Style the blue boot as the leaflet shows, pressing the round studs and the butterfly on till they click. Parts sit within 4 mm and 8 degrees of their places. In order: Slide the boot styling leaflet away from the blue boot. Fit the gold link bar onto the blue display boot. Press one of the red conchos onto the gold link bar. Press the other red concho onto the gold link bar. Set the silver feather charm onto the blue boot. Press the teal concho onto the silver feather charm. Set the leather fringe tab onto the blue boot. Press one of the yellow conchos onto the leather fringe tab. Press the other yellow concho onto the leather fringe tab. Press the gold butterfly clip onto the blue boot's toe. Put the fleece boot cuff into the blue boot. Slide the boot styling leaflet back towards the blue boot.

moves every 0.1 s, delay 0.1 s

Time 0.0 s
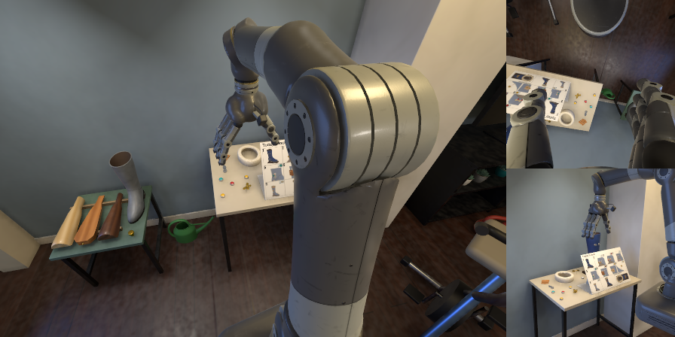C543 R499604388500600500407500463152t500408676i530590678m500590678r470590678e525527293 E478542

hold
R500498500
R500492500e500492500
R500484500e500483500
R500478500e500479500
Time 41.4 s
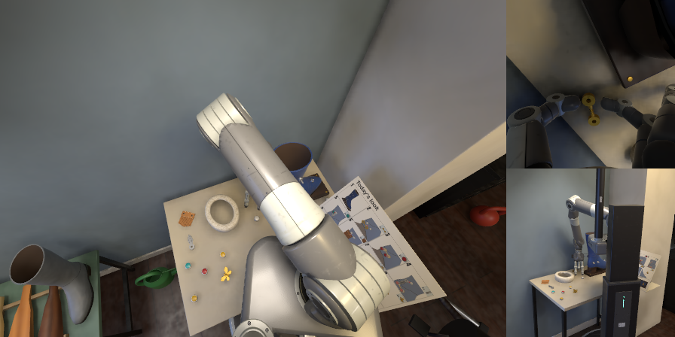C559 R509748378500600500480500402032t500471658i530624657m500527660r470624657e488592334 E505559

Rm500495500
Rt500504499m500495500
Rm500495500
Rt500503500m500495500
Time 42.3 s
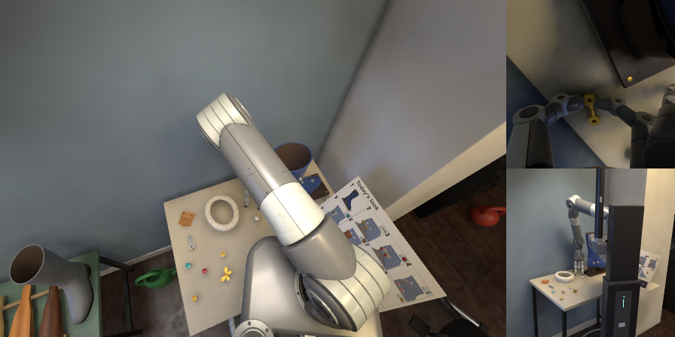C559 R509748378500600500480500402015t500478658i530624657m500516660r470624657e488592334 E505559

Rt500504498i500495504m500494497r500495504
Rt500505498i500495504r500495504
Ri500494504m500493497r500494504
Ri500492506m500492496r500492506
Rt500506498i500492506m500491496r500492506
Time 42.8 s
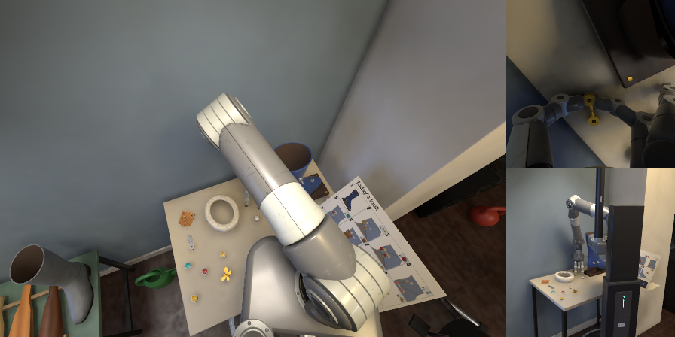C559 R509748378500600500480500402015t500478658i530617663m500516660r470617663e488592334 E505559

Rt500507497i500492505m500490495r500492505
Ri500493505m500489495r500493505
Rt500508496i500492505m500488494r500492505
Ri500492505r500492505
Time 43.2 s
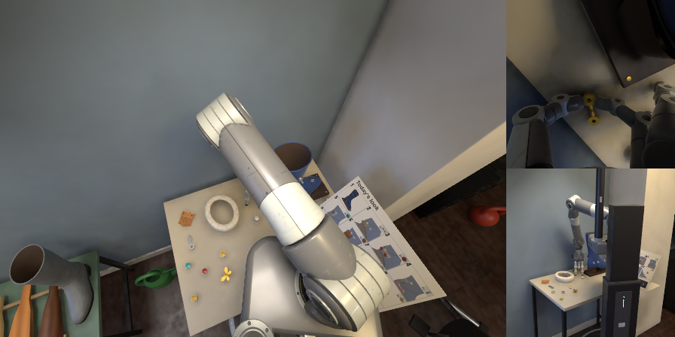C559 R509748377500600499480499402015t500478658i530611668m500516660r470610668e488592334 E505559

R500497501
R500493501501499500500i500492505r500492505
R499487500502497500500i500493504r500493504
R498482499502494500500
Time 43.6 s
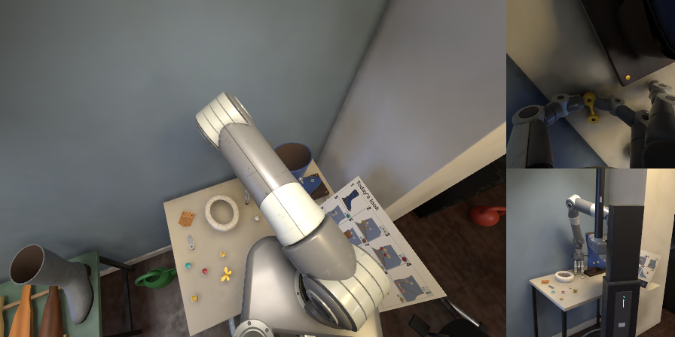C559 R509746377500600499482499402015t500478658i530603673m500516660r470603673e489589333 E505559

R496481498503488500500
R494483497503484500500i500497501r500498501
R492483495503483500500
R489483494504483499500
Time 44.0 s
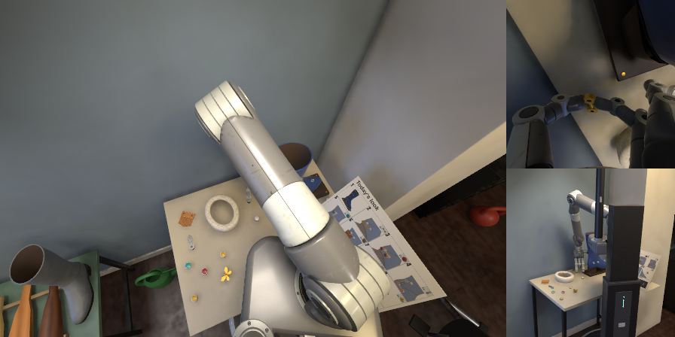C559 R507738376499600504501504400015t500478658i530598675m500516660r470599675e491579331 E505559

R485483492504483499500i500497501r500498501
R482483490504483500500
R481483489504483500500
R481483489504484500500
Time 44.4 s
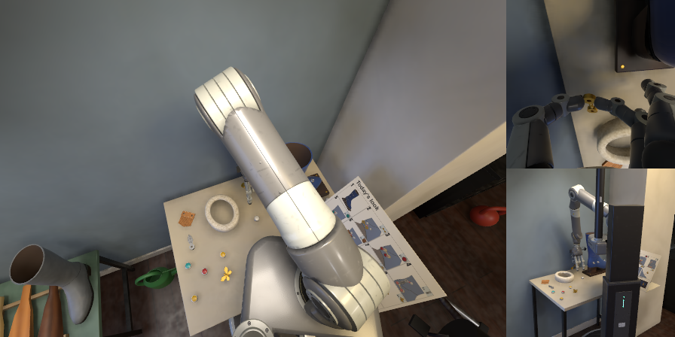C559 R501731373498600509525509404015t500478659i530595676m500516660r470598675e493572328 E505559

R479484488504484500500
R479485487504483499500
R479485487505483499500
R479485487505484499500
